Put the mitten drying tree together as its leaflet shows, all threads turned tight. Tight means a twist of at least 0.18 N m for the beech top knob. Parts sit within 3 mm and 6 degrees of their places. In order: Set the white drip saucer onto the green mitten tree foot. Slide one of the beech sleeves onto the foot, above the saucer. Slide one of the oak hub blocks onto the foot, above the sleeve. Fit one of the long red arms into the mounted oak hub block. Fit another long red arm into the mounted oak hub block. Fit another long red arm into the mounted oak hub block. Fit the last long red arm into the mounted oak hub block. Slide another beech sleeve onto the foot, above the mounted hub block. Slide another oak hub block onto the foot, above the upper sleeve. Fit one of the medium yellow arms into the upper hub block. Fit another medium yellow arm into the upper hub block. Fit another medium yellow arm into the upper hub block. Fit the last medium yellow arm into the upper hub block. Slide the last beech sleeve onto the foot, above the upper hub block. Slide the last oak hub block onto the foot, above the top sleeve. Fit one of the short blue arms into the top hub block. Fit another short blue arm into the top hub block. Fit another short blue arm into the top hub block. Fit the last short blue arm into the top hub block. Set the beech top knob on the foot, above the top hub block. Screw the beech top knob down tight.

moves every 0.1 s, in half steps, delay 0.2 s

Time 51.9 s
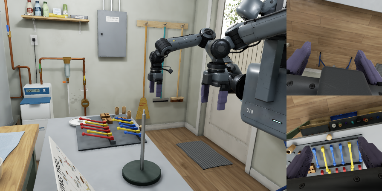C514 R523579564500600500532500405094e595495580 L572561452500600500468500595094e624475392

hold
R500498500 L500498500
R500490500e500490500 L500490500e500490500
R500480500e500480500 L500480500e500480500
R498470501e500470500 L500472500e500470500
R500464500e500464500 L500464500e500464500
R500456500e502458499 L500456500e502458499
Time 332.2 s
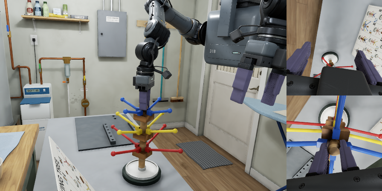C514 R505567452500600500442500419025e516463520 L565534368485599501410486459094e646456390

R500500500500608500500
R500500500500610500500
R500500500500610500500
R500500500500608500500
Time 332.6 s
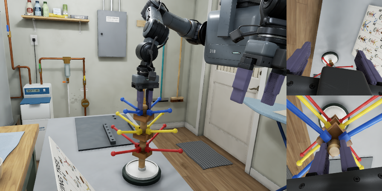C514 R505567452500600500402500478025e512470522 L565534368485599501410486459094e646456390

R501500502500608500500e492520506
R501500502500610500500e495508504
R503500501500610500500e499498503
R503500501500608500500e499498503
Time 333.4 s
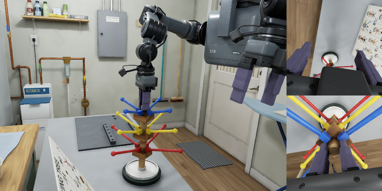C514 R505567452500600500497500600025e510474522 L565534368485599501410486459094e646456390

R502500499500610500500e502496499
R502500499500608500500e500500500
R502500499500608500500e500500500
R502500499500610500500e500502500
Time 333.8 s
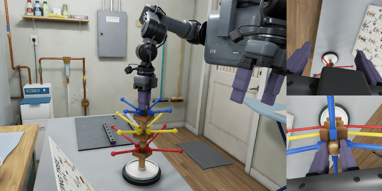C514 R505567453500600500565500576025e511474522 L565534368485599501410486459094e646456390

R502500499500610500500e500502500
R502500499500608500500e502496499
R502500499500608500500e501500497
R501500497500610500500e500500500
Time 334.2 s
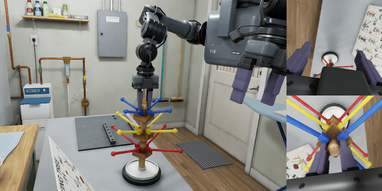C514 R505567453500600500600500504025e511474522 L565534368485599501410486459094e646456390

R501500497500610500500
R501500497500608500500e498508501
R499500498500602500500
R500500500500564500500
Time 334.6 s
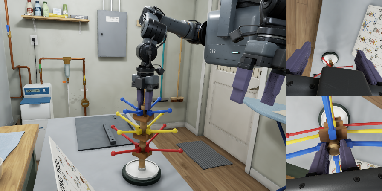C514 R505567453500600500570500428025e510476523 L565535368485599501410486459094e646456390

hold
hold
hold
R500500500500500500510
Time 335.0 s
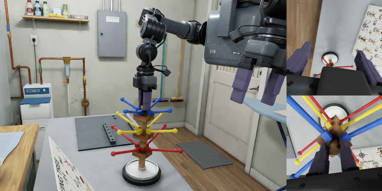C514 R505567452500600500547500412025e510477523 L565534368485599501410486459094e646456390

R500500500500500500509
hold
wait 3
R500500500500476500500e505488496
R500498500500432500500
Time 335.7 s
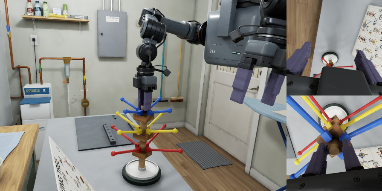C514 R506567452500600500547500412034e510477523 L565534368485599501410486459094e646456390

R499496498500400500500
R499498498500392500500e512472493
R502500499500392500500
R500500500500392500500e514466496
